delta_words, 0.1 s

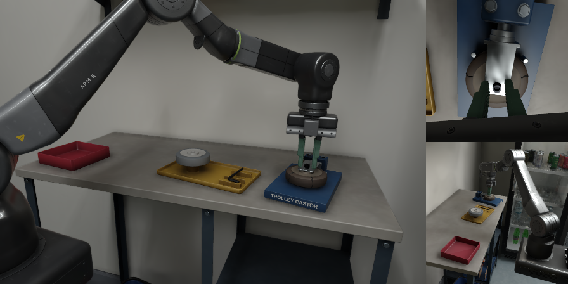R 238 249 703, 0 100 0, 95 0 -33, 21. Base. Camera 324, 0 27 96, 100 -2 0

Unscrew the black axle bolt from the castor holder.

R near 1 cw 28 close 11 B500500500
